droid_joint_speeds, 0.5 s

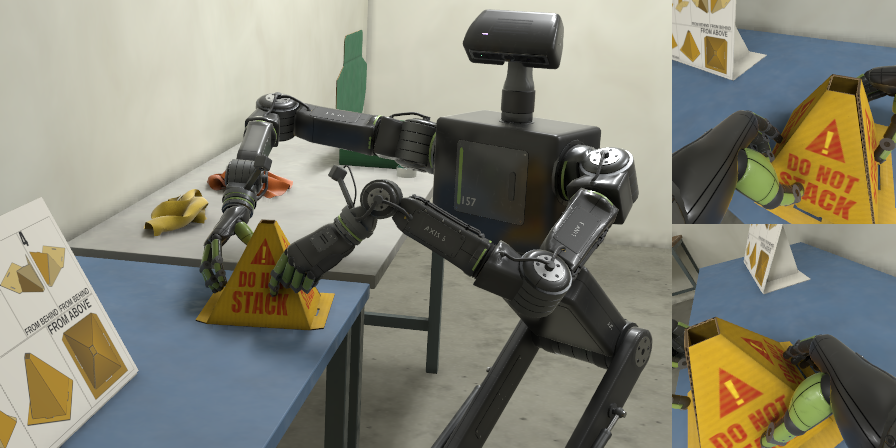R joints 109 67 -121 106 -90 25 -116, 532 -227 58, 5 67 -74, 99 -15 -8, 96, tips 9 -12 122, 21 100 125, 4 99 125, -13 100 122, -28 99 105. L joints 64 10 -55 90 48 -74 62, 532 -104 66, -14 -48 -86, -98 21 4, 39, tips 15 -12 124, 13 -88 125, 6 -43 74, -10 -40 66, -22 -39 60. Torso joints 280. Base. Camera 1871 1182 659, -72 -64 -25, -67 74 3

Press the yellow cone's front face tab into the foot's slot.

[0.01, 0.09, 0.05, -0.03, 0.20, 0.07, -0.26, 0.01, 0.011, -0.012, -0.003, 0.000, 0.018, -0.006, 0.000, 0.020, -0.003, 0.000, 0.020, -0.004, 0.000, 0.012, -0.007, 0.01, 0.08, 0.05, 0.07, 0.06, -0.04, -0.02, 0.40, 0.002, 0.034, 0.000, 0.005, -0.036, 0.006, 0.000, 0.000, 0.000, 0.000, 0.000, 0.000, 0.000, 0.000, 0.000, 0.000, 0.000, 0.000, 0.000]
